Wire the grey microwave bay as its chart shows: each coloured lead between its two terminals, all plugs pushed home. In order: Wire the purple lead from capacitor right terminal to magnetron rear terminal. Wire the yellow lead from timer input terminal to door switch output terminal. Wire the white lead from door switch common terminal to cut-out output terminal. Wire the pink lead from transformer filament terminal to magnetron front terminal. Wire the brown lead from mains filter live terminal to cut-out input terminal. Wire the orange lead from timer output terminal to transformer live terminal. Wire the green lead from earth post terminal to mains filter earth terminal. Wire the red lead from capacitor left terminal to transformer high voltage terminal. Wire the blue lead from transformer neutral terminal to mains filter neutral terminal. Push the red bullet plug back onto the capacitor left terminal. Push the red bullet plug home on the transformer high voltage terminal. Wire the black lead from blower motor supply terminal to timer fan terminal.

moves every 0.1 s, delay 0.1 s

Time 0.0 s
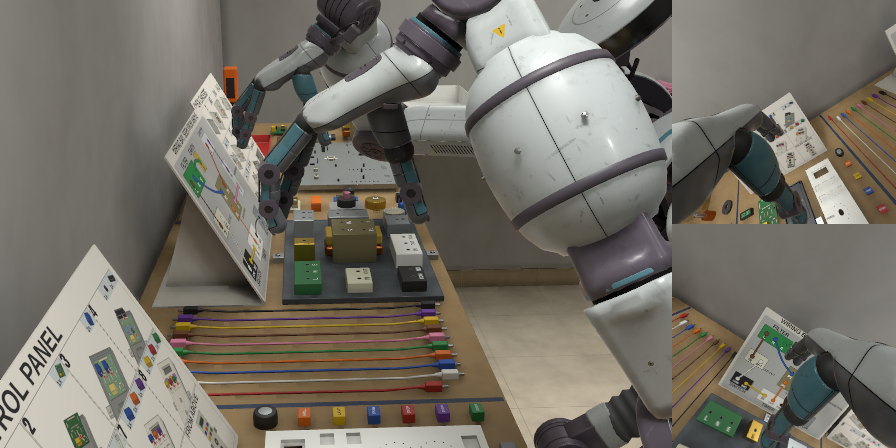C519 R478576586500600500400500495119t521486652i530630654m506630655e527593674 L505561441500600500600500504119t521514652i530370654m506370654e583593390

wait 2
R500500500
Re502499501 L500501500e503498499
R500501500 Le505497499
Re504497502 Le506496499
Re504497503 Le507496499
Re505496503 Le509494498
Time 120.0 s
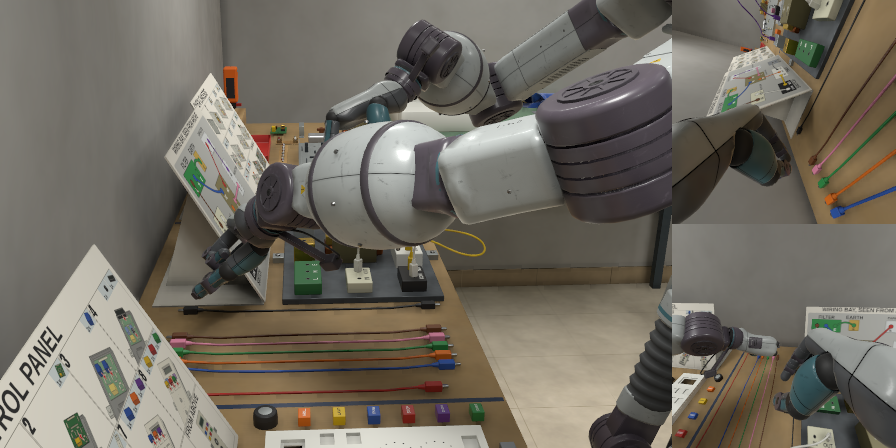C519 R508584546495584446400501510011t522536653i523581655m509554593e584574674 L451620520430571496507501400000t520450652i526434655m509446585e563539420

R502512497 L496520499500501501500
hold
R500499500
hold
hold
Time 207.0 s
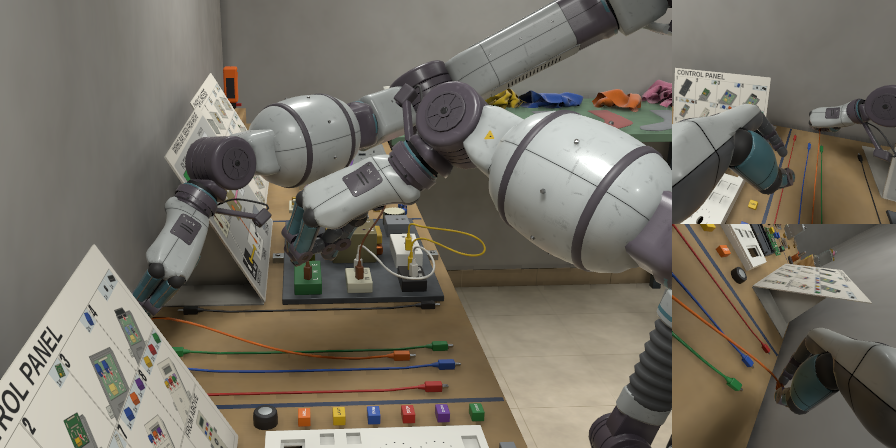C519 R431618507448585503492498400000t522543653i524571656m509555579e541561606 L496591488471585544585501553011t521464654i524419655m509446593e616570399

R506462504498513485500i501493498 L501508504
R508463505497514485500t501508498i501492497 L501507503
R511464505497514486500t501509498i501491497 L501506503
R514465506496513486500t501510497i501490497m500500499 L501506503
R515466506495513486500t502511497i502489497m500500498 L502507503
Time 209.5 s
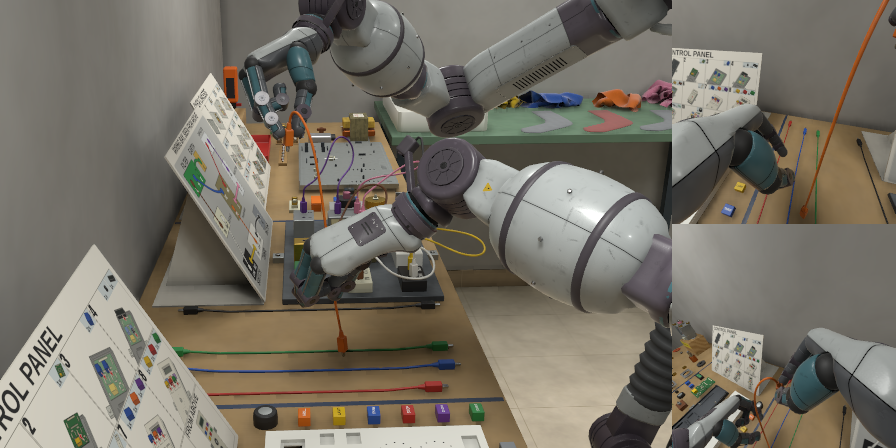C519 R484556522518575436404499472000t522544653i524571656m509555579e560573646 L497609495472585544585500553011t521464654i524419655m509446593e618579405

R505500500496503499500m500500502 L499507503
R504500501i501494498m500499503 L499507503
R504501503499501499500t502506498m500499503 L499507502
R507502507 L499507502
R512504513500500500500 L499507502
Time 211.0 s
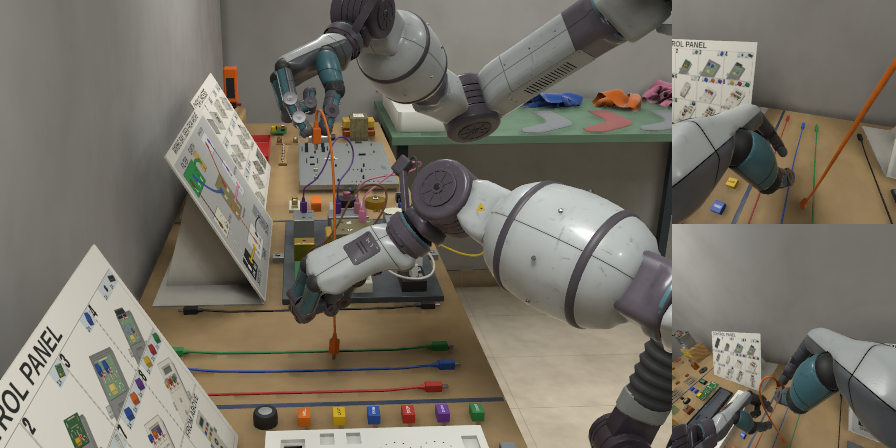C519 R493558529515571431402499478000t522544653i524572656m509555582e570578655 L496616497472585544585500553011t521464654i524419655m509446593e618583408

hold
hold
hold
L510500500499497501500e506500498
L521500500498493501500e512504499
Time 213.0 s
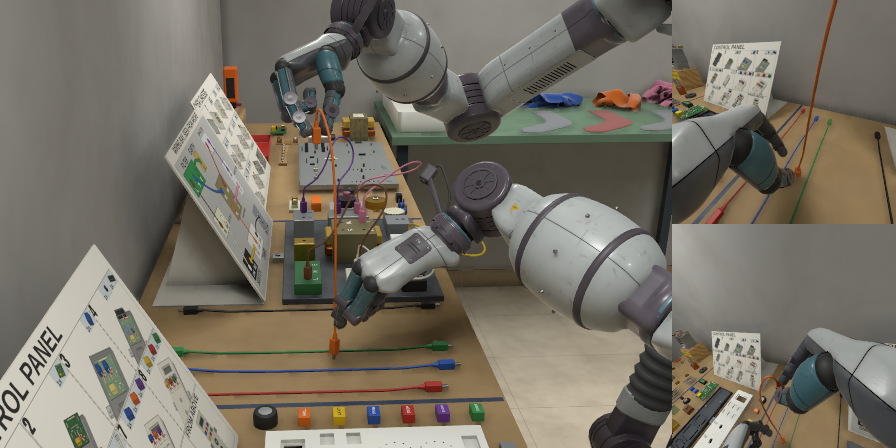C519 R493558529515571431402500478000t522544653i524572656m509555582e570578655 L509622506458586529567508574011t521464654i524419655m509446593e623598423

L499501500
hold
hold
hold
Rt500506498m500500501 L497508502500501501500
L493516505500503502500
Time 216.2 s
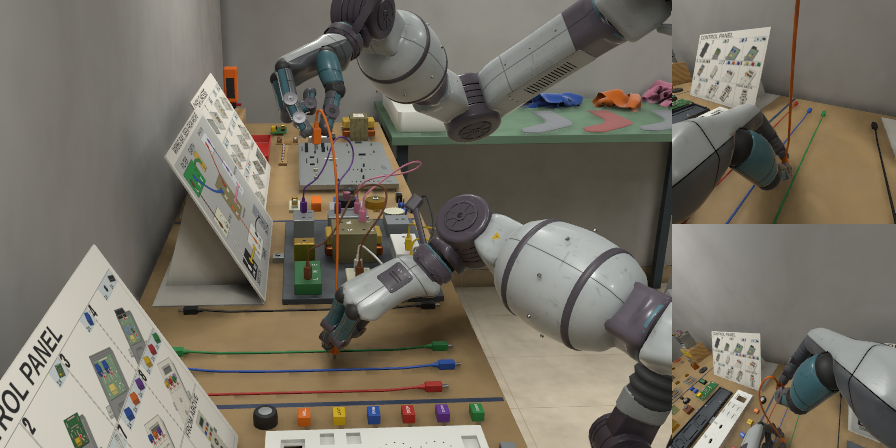C519 R493558529515571431402499478000t522544653i524572656m509555583e570578655 L503634509457585530569510572000t521455652i524428655m509446584e622601427

R506507511500501500500 L501468508500507500500m500500497e489490491
R510514520500503500500 L502460516500512500500m500499498e484485487
R512515522500503500500 L502458522500516499500e481482486
R510512517500502500500 L502458524501518499500m500498498e480480486
R508509513500502500500 L501459524501519499500e479480487
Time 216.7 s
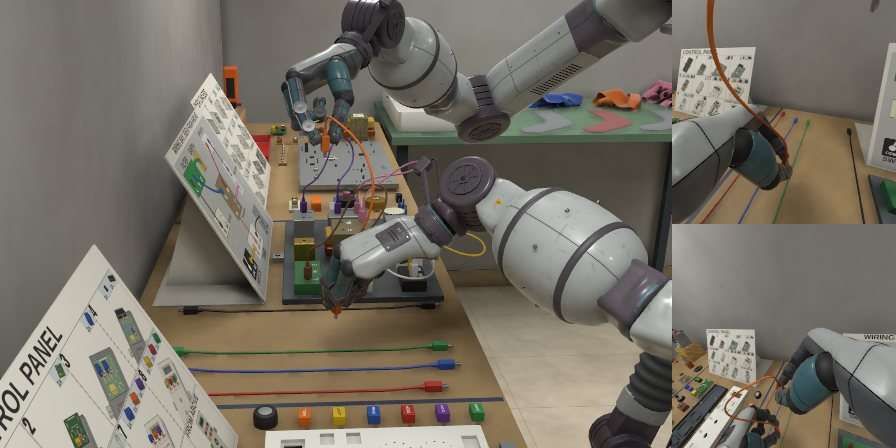C519 R498563537512571430402499482000t522544653i524572656m509555583e579580663 L504615517464585537582510557000t521455652i524428655m509445580e614593421

R507511513 L501461523501519499500e478480488
R509512517500502500500 L501461525501519499500e476480491
R512513523500503500500 L502463527501519499500e475480494
R515516527500503500500 L503467529501519499500e475481497
R516516529500503500500 L503471531501519499500
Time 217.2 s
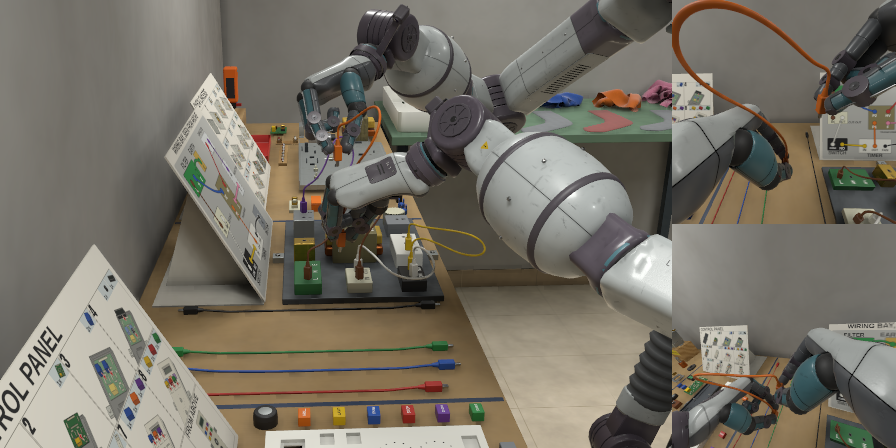C519 R502569545510571430401499486000t522544653i524572656m509555583e588581671 L505597529478585547595509530000t521455652i524428655m509444578e603585418

R517516530500503500500 L502476534501519499500
R518516532500504500500 L502481536501519498500
R519515534500504500500 L503487540501519498500
R520514537500504500500 L504492543501519499500e472493517
R521516538500504499500 L504498546501519499500e472495520
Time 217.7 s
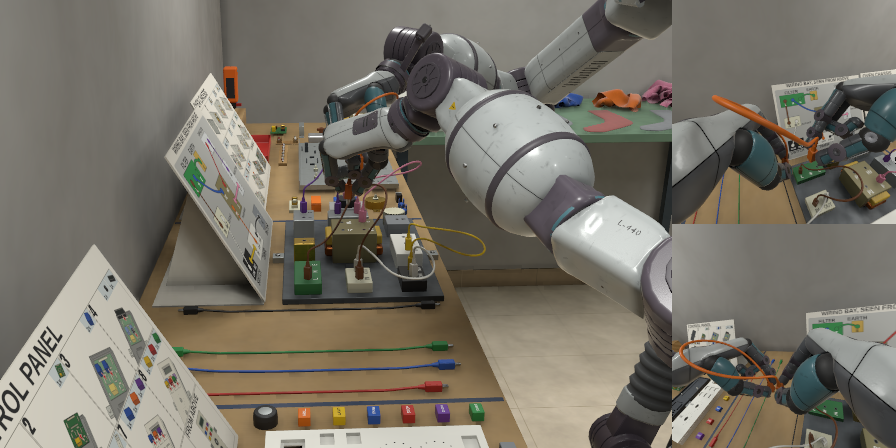C519 R512578564504571429400498493000t522544653i524572656m509555583e612576689 L508585550499585552600506492000t521455652i524428655m509444578e586578424

R521518538500504499500 L504502546501518499500t504485495e474496524
R520520537500504500500 L504507546500518499500
R520523537500505500500 L503510544500519499500
R520527535500505500500 L503515543501519499500t502485496
R519529533500505500500 L503518541501518499500
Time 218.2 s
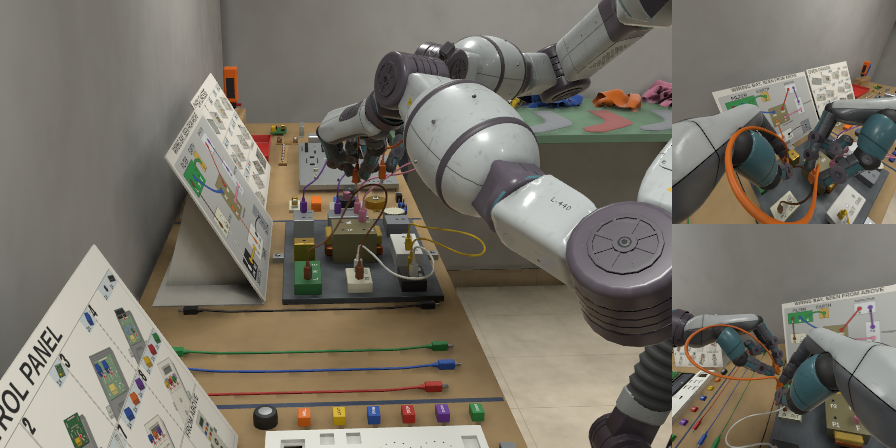C519 R523589584498571429400499502000t522544653i524572656m509555583e635562704 L511588574518586549591505459000t522455652i524428655m509444578e573576438

R518532532500505500500t502506498i501493498 L503522539500517499500
R518536533500505500500t502506499m500500499 L503524538500517499500
R517539531500504500500 L503527536500516499500
R515542527500504500500t501508498i501492498 L503533533500515499500
R511542520500504500500t501509498i501491498m500500498 L502537526500512500500
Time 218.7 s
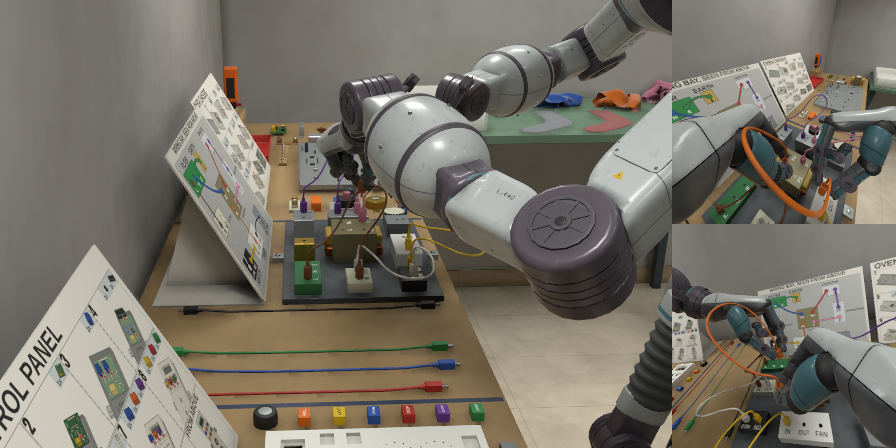C519 R532607601492571430401498510000t522544653i524571656m509555582e653554708 L514600594533585540574503433000t521454653i524428655m509444578e565577455

R506538510t502510497i502490497 L501536515500506500500
R502527503t500510497i502487496m500501498 L500526505500502500500
R501513500t500511497i502485495m500501498 L500513500
hold
Rt501509497i502488496
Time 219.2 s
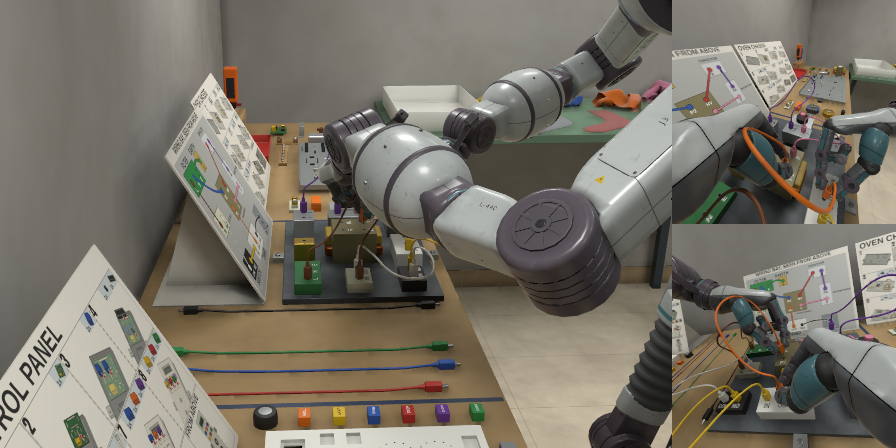C519 R534621605490570430401498513000t521544653i524571656m509556579e657559706 L514613600537585537567503426000t521454653i524428655m509444578e566581460

Rt501506498i501491497
Ri501493498m500499501
R499500500t501506499m500499502
Rm500499503
hold
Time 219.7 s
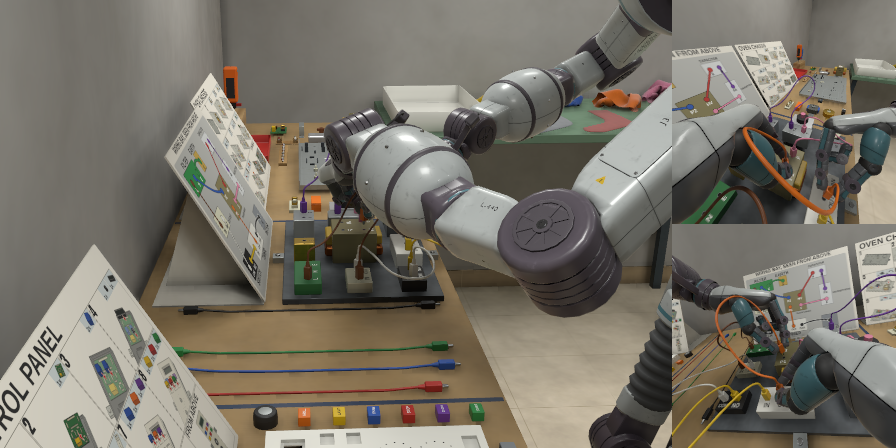C519 R534621605490570430401498513000t521543653i524570656m509555580e657559706 L515613600537585537568503426000t521454653i524428655m509444578e566581460

hold
hold
R499501499501500497500 L500501500498500499500e495495501
R498501499502500494500t501509498i501490497 L500502500496500499500
R497500500502500493500t502510497i502489496m500500499 L499501501496500499500
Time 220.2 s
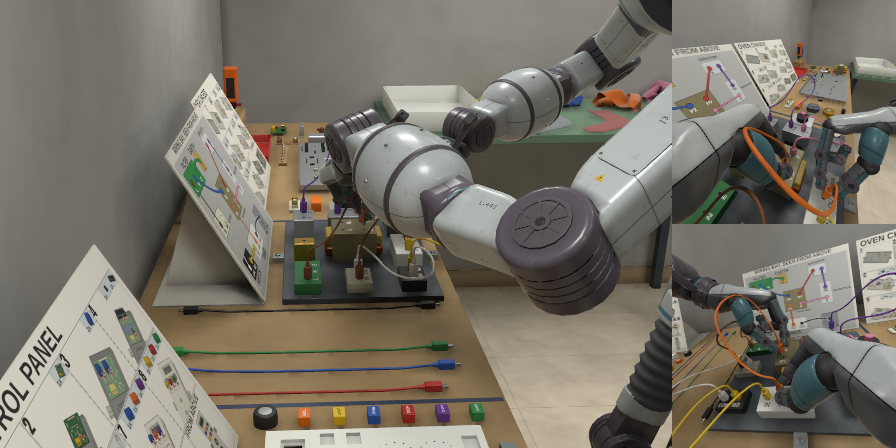C519 R534622605492571430401501513000t521543654i524570656m509555582e656559706 L515614600538585536568501426000t521454653i524428655m509444578e565580460

R498500501502500493500i502490497m500501498e485490506
R499501500m500501497 L500502500
L500503499
R500502500 L500503499
R500503500 L501503500
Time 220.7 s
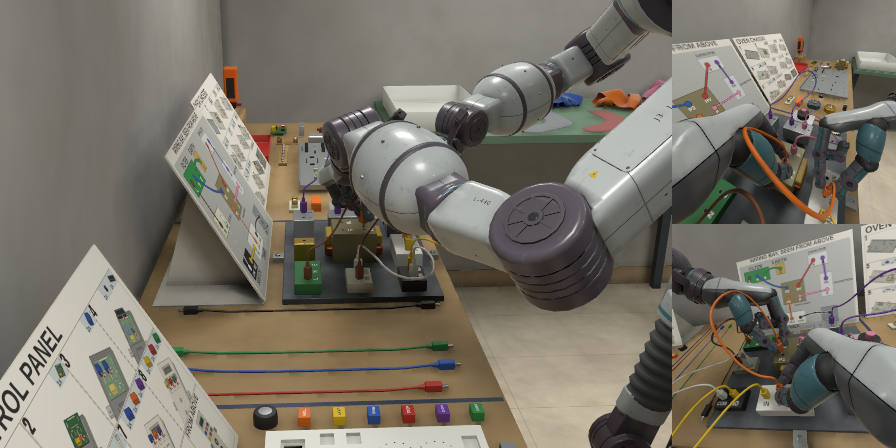C519 R534622605497573432401508513000t521543653i525570656m509556579e651557707 L514615600538586533568498426000t521454653i524428655m509444578e563579461

R500504500 L501504501
R500504500 L500503501
R500504500 L500503500
R501505499 L500505500
R501505499t501510497i501488496 L500506500
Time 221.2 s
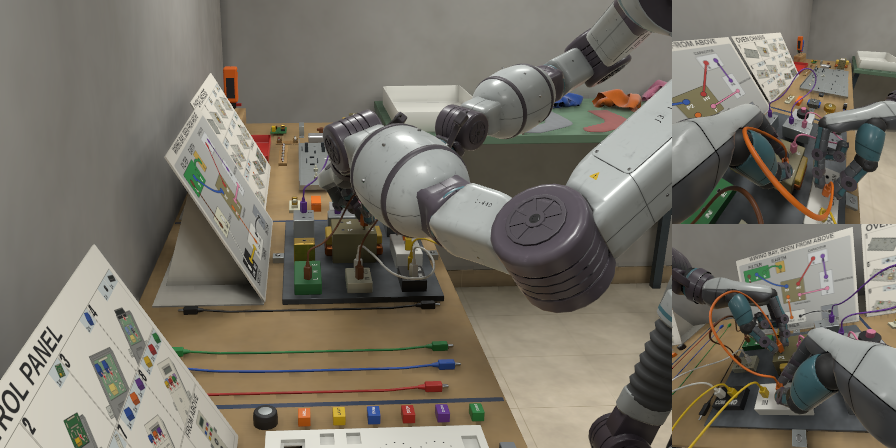C519 R534624605497573432401508513000t521543653i525570656m509556579e651558707 L515617600538586533568499426000t521454653i524428655m509444578e564580461

R500506499t501512497i502486496 L500506500
R500507500t501514496i502484495 L500506500
R500508500t501515495i503483494 L500507500
R500508499t502517494i503482493 L500508500
R500506498t502518494i503481493 L500508500
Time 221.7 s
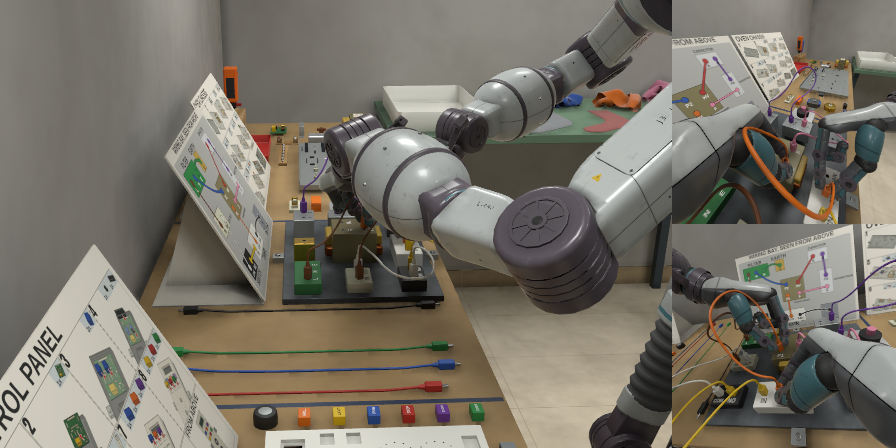C519 R534626605497573432401508513000t521543653i525569656m509556579e651558706 L515618600538586534568499426000t522454653i524428655m509444578e565581461

R500503499 L500504500
R500502499 L500502500
R500501499 L499502500
hold
R500502499
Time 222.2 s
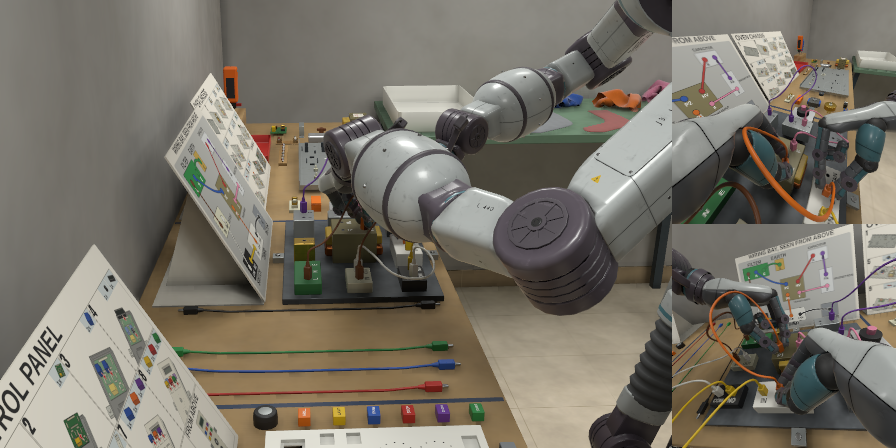C519 R534626605497573432401508513000t521543653i524569656m509556579e651559706 L515618600538586534568499426000t522454653i524428655m509444578e565581461

hold
Rt502518495i503482493 L500502499i503516495
Rt502512496i502488495m500499503 Lt501491497i502510497m500500502
Rt501501499i500501498m500500507 Lt500502499i500500499m500502508
Rt501494500i499511500m500499511 L500502500t500509500i499493500m500503510
Rt501492501i499511500m500499506 Lt500510500i498492500m500501510
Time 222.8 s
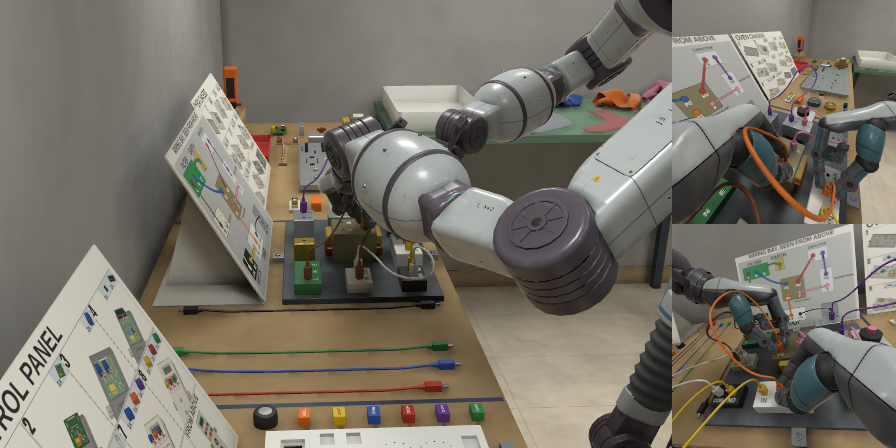C519 R534626605497573432401508513000t521542653i524571655m509555584e651559706 L515618600538586534568499426000t521456653i524427655m509445583e565581461

Rt500492500i499510500m500500503 Lt500509501i498492500
Rt500496500i500504500m500500503 Lt500504500i499497500m499499504
Rt500499500i500501500 Lt500501500
Rt500501500i500499500 Lm500500502
Rm500500502
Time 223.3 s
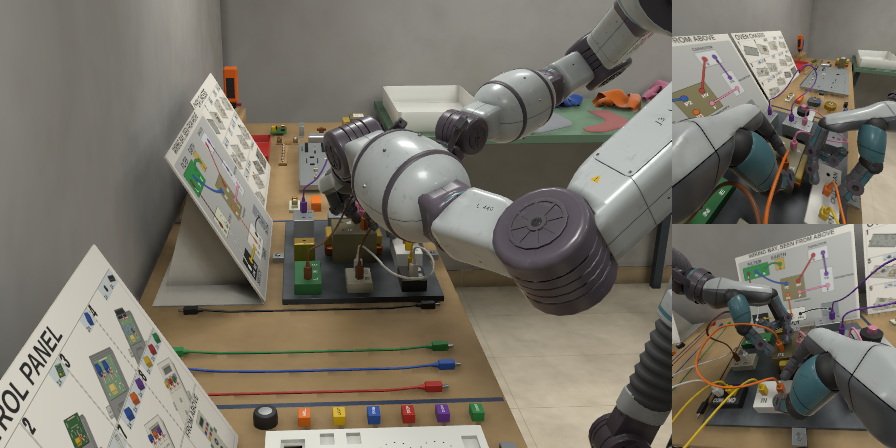C519 R534626605497573432401508513013t522535653i524581655m509554591e651559706 L515619600538586533568499426012t521465653i523419655m508446592e565581461

Lt500499500
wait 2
Re502503498
Re508512493
Re513521487
Re517525485
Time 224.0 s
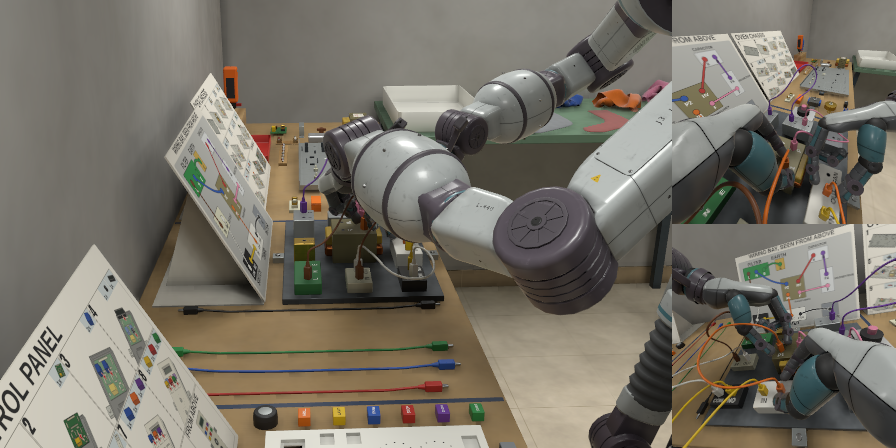C519 R534626605497573432401508513012t522536653i523581655m509554593e654564703 L515619600538586533568499426011t521464653i523419655m509446593e565581461

Re517526483
Re518528480
Re516528478
R500500499e515529476
Re515529474
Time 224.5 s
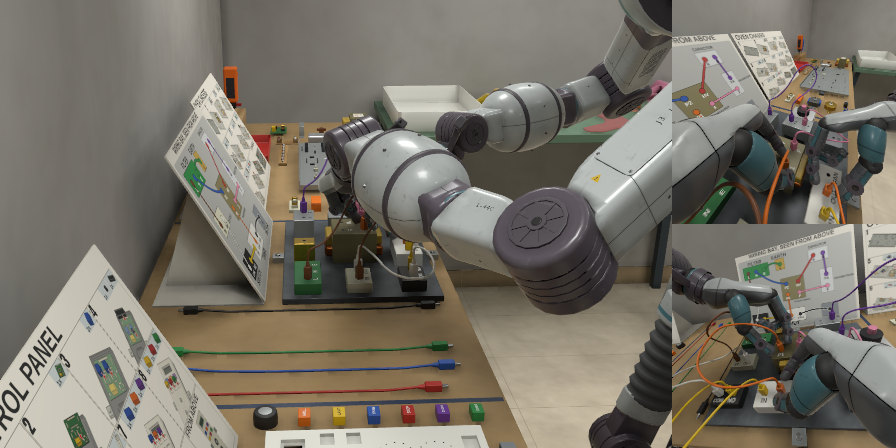C519 R534626605497573432401508513012t522536653i523581655m509554593e663578693 L515619600538586533568499426011t521464653i523419655m509446593e565581461

Re514530471
Re510524476
hold
R499500500
hold
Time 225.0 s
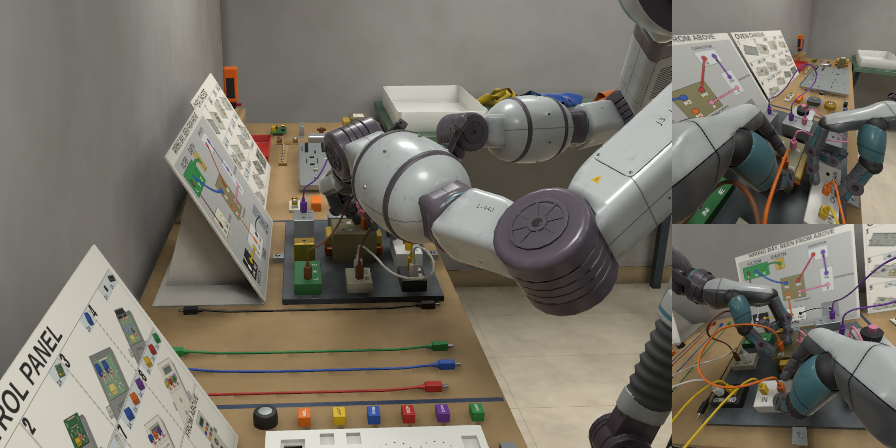C519 R534626605497573432401508513012t522536653i523581655m509554593e668588684 L515619600538586533568498426011t521464653i523419655m509446593e565581461

hold
hold
hold
R501489509 L497493498
R501478519 L494486495
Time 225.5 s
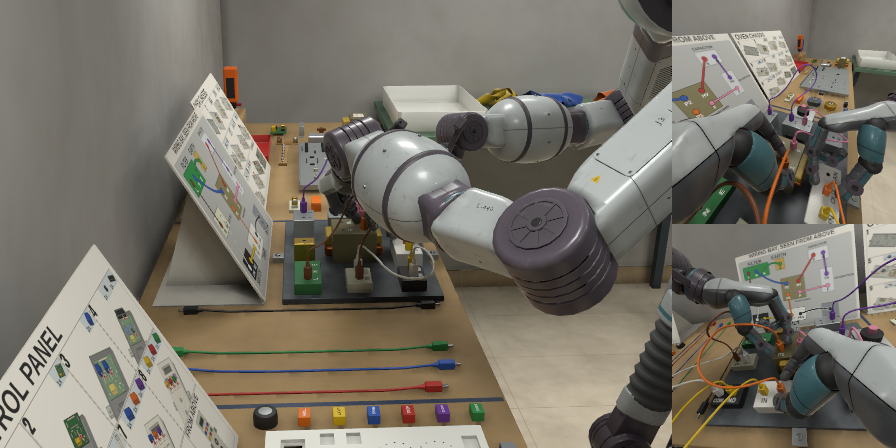C519 R534626605497573432401508513012t522536653i523581655m509554593e668586685 L515619600538586533568498426011t521464653i523419655m509446593e565581461

R500467528e503475521 L492479493
R501462533 L492478492
R500457533500499499500 L490475491
R497455527501497499500 L489475491
R489454509505493500500 L489475491
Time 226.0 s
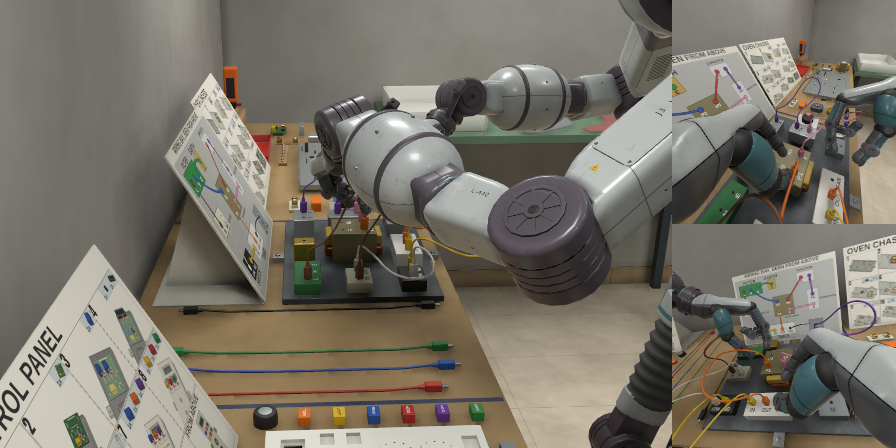C519 R534606620498574432401508512012t522536653i523581655m509554593e668570698 L510607596538586534568499426011t521464653i523419655m509446593e561575458

R482456490509489500500 L490476491e492486494
R481464482510488500500 L490479492e493487494
R484473482508490500500e452467519 L492484492e495490495
R487478482507491500500e457466516 L495487493
R488477483506492501500e460473510 L496486492
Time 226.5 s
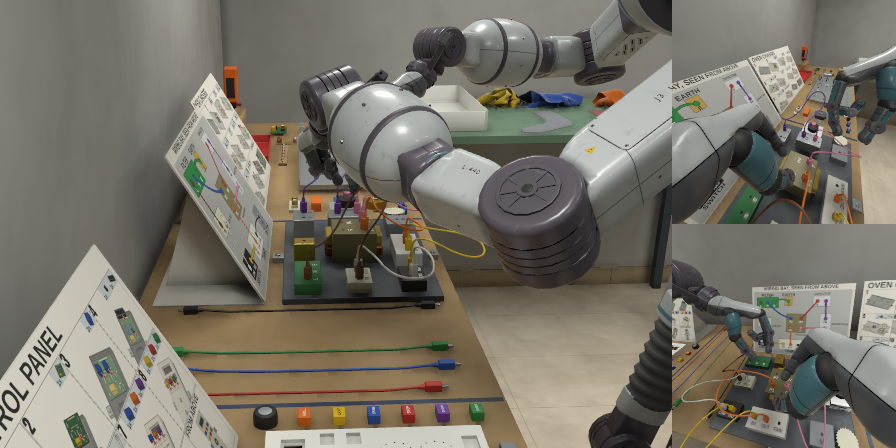C519 R527589616508582443400508497012t522536653i523581655m509554593e648556707 L506597592538586533568498426011t521464653i523419655m509446593e558570456

R488478485506492502500e465493500 L497488490501499500500
R488480484506492501500e467516490 L498492488
R487478482506492501500e465527483 L497491487
R486476480507491502500e459533476 L497491485500499500500
R485476478508490502500e453536470 L500497482500498500500
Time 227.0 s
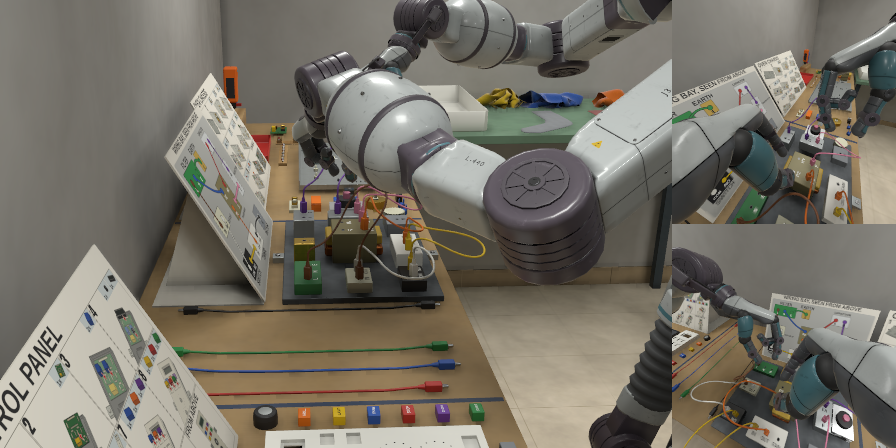C519 R520576607514589457402507482012t522536653i523581655m509554593e624559703 L504590585538586534568499427011t521464653i523419655m509446593e559566450

R484475476508489503500e447535464 L502499479500498500500
R481472472509488504500e439534455 L502497475500497500500
R478474468511486504500e434524452 L504500473500497499500
R475476464511485505500e434505458 L504500472501497499500
R474479462511485506500e439491465 L503499471501497500500
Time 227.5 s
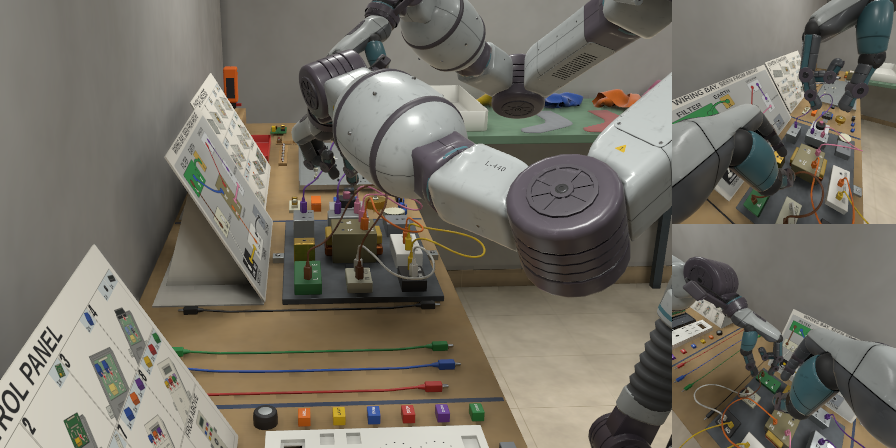C519 R512564596516595473407505464012t522536653i523581655m509554593e599573686 L505590575536586536572499430011t521464653i523419655m509446593e563567441

R474486461511486506500 L504501470500497500500
R473488460510486507500 L504500471500497500500
R472493458510486508500 L504499471
R472498456509485509500 L504500471500498499500
R471500456508485509500 L503500471500497500500
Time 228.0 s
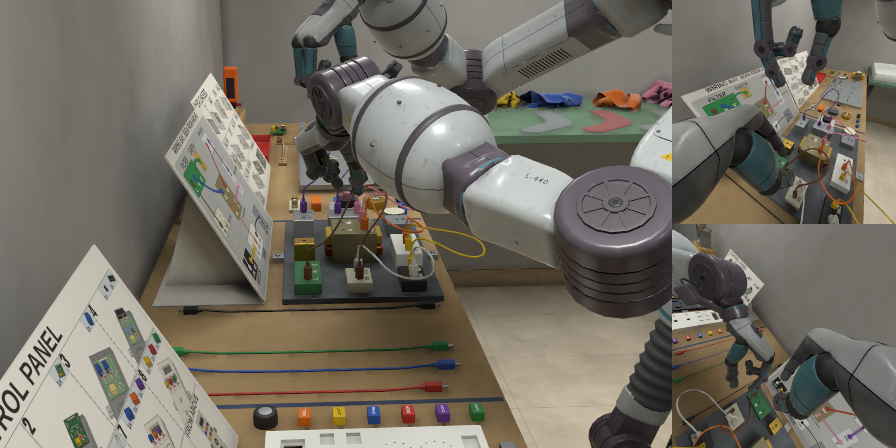C519 R497557575509600496419505441012t522536653i523581655m509554593e570567667 L507589559534586538575500434011t521464653i523419655m509446593e572566428

R471502458508486510500 L504500471500497500500
R473507459507486511500 L504500471500497500500
R475511461507486511500 L504499471501497500500
R476517464506486511500e488506470 L504500471501497499500
R478522466506485511500e494511472 L504500470500497499500
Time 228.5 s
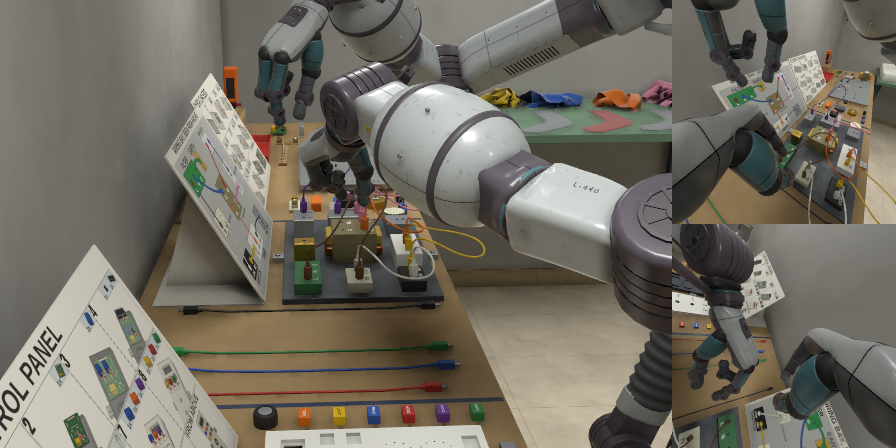C519 R480560552489598513439504421012t522536653i523581655m509554593e553563645 L509589542532585541579500439011t521464653i523419655m509446593e583564414

R480530468505485512500 L503500471500497500500
R481533471504486512500 L504499472500497500500
R483540474504486512500 L504501471500497500500e518490479
R484543475503485513500 L504500471500497500500
R484546476502485513500 L504500471500497500500
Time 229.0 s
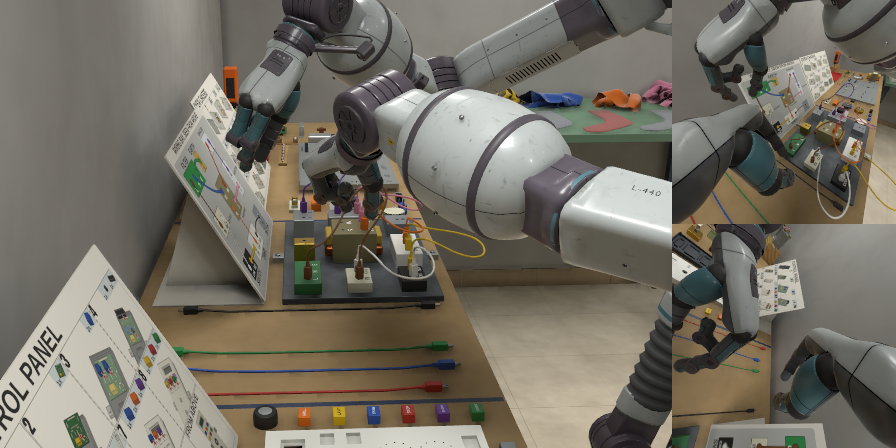C519 R468576536465592517462503408012t522536653i523581655m509554593e553569636 L510589526529585543583500444011t521464653i523419655m509446593e594559403

R484545477501485513500 L504499471500497500500
R484546477501486513500 L504500471500497499500
R485547477500486513500 L504500471501497499500
R484547477500485513500 L503500471501497500500
R484548478499486513500 L504501470500497500500
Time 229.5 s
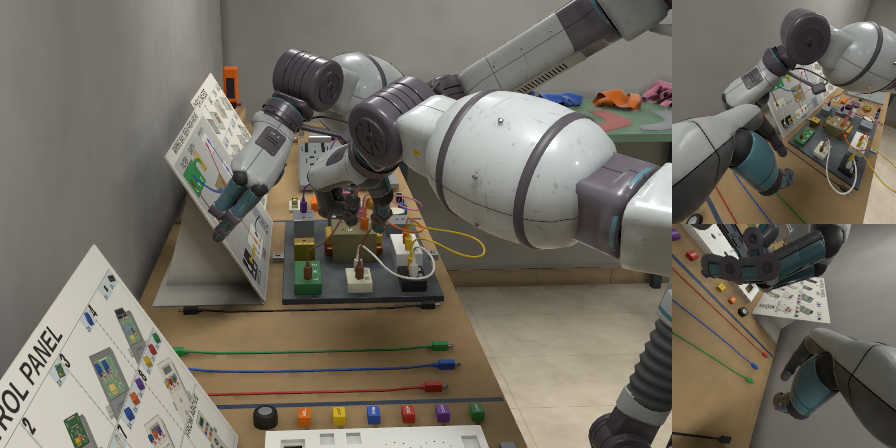C519 R459597523444582509485501401012t522536653i523581655m509554593e556576632 L512589513527585545586500448011t521464653i523419655m509446593e602555396

R485550482498488511500 L504500471500497500500
R487552487498490509500 L504500472500498500500
R489546493498494506500 L503500475500498500500
R493538497 L502500480500498499500
R497523501 L502500489
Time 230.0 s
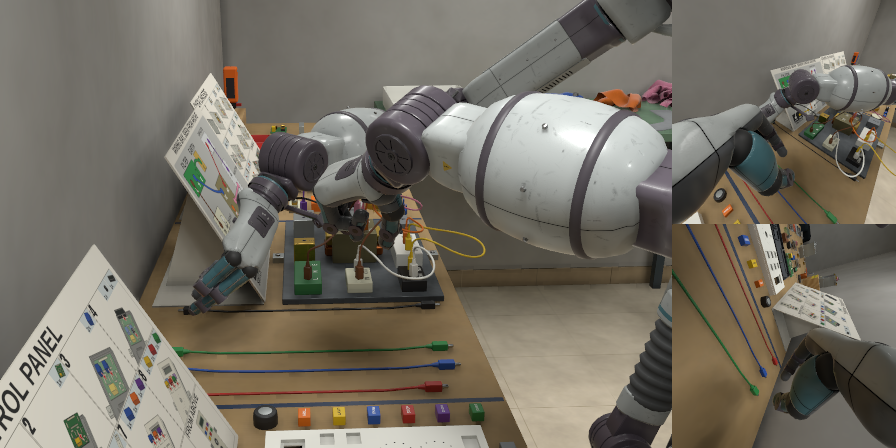C519 R450623513430571496505499400012t522536653i523581655m509554593e559582626 L514589497524585547588501453011t521464653i523419655m509446593e614548388

R500510502
hold
R500501501500500500500
hold
hold
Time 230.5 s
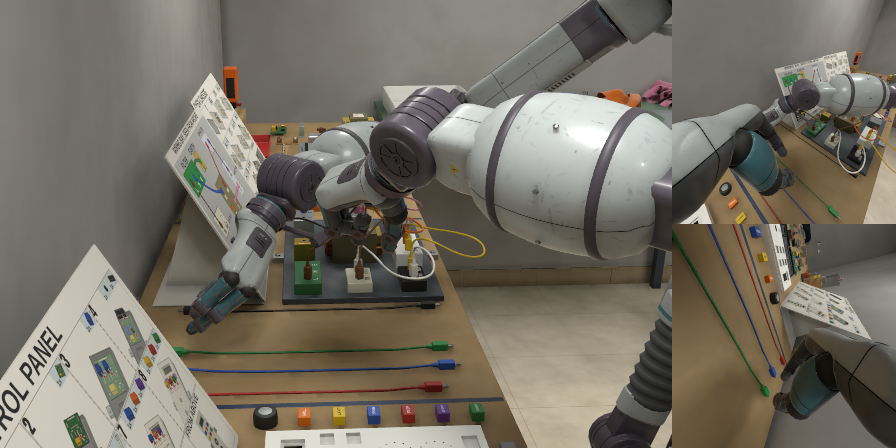C519 R450627514429571496505499400012t522536653i523581655m509554593e559583626 L514589495525585547589500453011t521464653i523419655m509446593e614548388

R495507499
R490515498
R488519497
R488517497
R490514499
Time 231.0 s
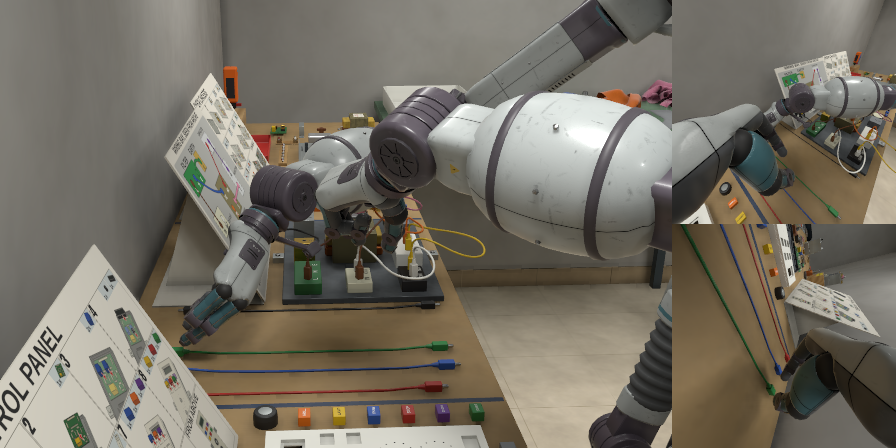C519 R446633513429571496505499400012t522536653i523581655m509554593e558582621 L514589495525585547588500453011t521464653i523419655m509446593e614548388

R494511500 L500500500
R498508500
R500506499
R501505499
R501504500
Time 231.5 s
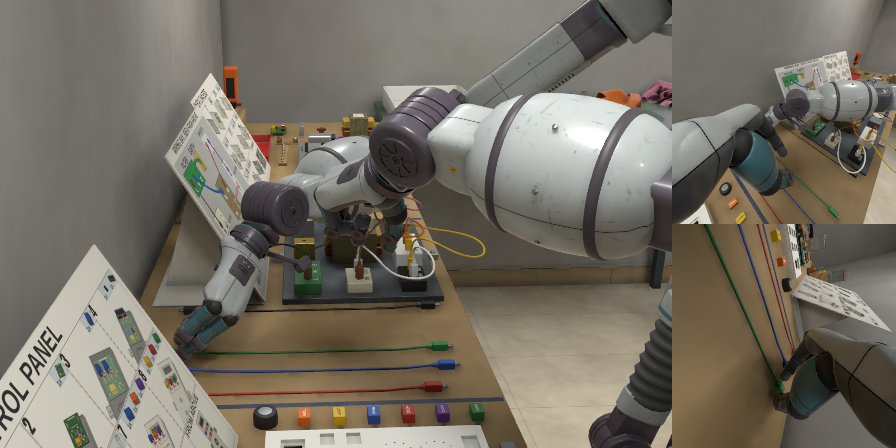C519 R443638513429571496505499400012t522536653i523581655m509554593e557582619 L514589495525585547588500453011t521464653i523419655m509446593e614548388

R500504501500501500500
hold
R500504500
Rt500504499i500497499m500500499
Rt501507499i501494499m500499496
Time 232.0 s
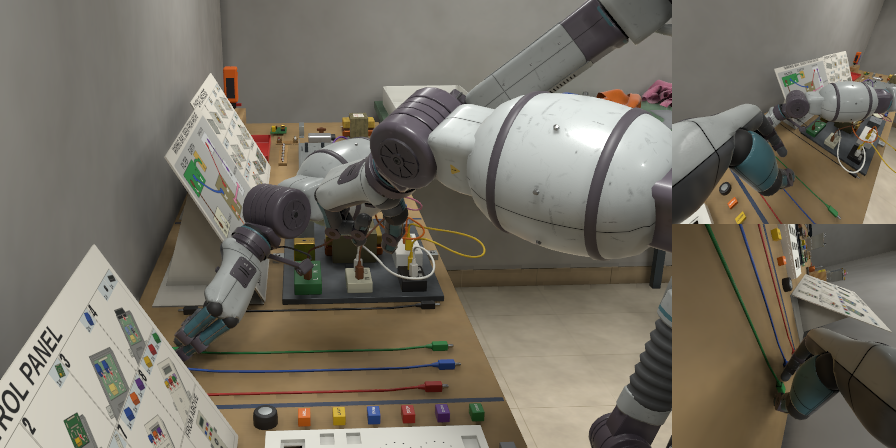C519 R443638512429570496504498400011t521536653i523580654m509554593e558583619 L514589495525585547589500453011t521464653i523419655m509446593e614548388

R501502501
R502501502t501505499i501494499m500500496
R501502502t500501499i500496499m500500496
R500504501t499493501i499504501m500500503
Ri499506501m500500503
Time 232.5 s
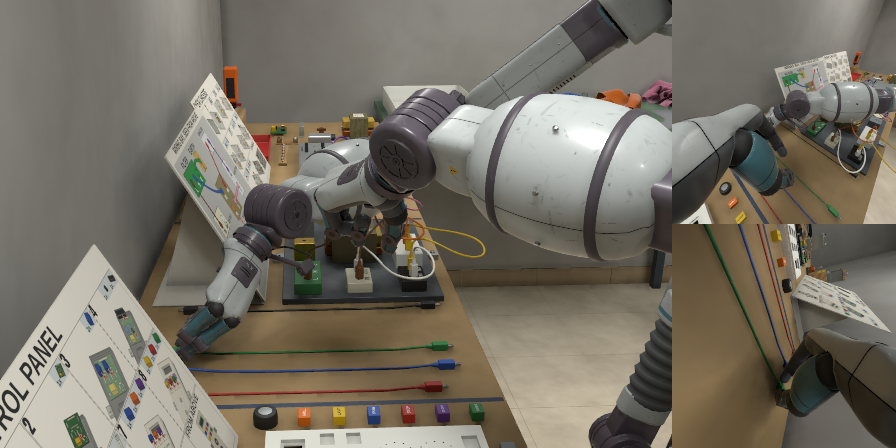C519 R444638512429570496504498400002t522543652i524576654m509554588e558583619 L514589495525585547589500453011t521464653i523419655m509446593e614548388

Rm500501504
Rt500498501i499506502m500501503
Ri499506501
Rt500502500i499503501
R499504500t500506500i500498501
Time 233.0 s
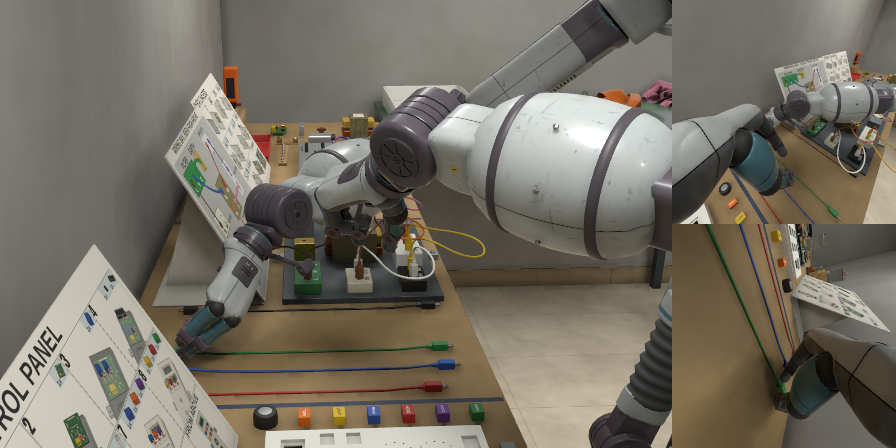C519 R444638513429570496504498400011t521535653i523578654m509555593e558583619 L514589495525585547588500453011t521464653i523419655m509446593e614548388

Ri500497501
Rt500505500i500496500
Rt500505500i501494500
Rt500505500i501494500
Rt500505500i501494500
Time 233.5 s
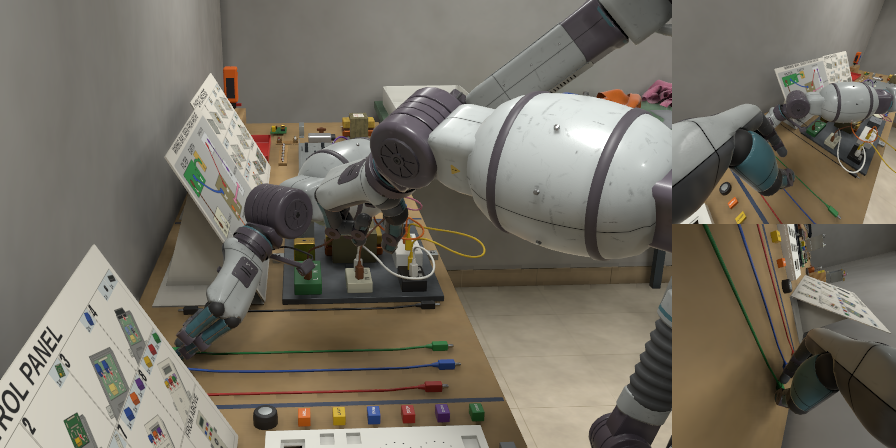C519 R444638512429570495504498400001t521543653i524574656m509555593e558583619 L514589495525585547589500453011t521464653i523419655m509446593e614548388

Rt501502499
Rt501505498i501492497m500500498
Rt501509497i502488496m500499496
R498505502501500499500t501510497i502487495
R499505503t501510497m500500496
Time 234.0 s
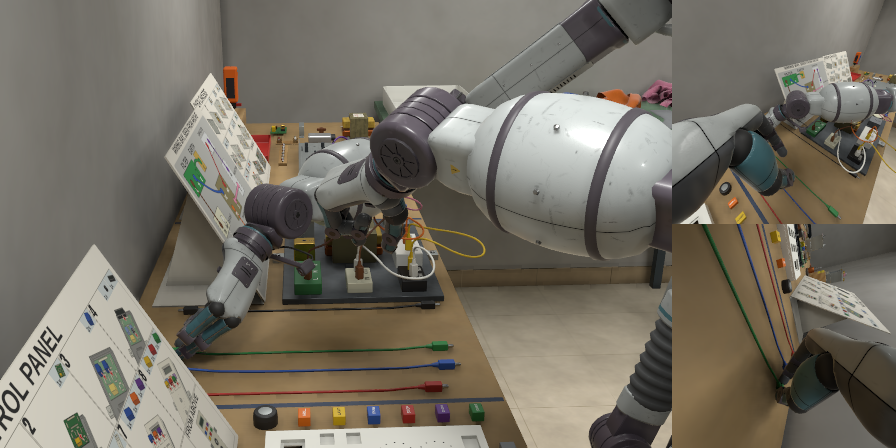C519 R444638512429570495505497400000t521545653i524573656m509554590e558583619 L514589495525585547589500453011t521464653i523419655m509446593e614548388

Ri502487496m500500496
R499505503m500500496
Rm500500496
R499503503 L499501500
R498493503501502496500m500500496 L499502501
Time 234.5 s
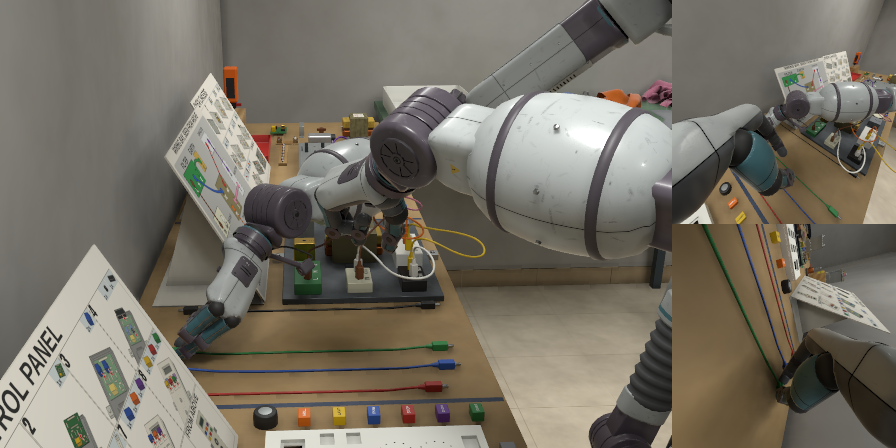C519 R444638512429570495505498400000t521546653i524573656m509554584e558583619 L514589495525585547589500453011t521464653i523419655m509446593e614548388

R497479502501505491500 L499504502
R497463500501507487500m500500496 L499505502
R500455500501508484500 L499507502
R504453501500509483500m500501498 L500509502
R507454503499509483500 L500509502
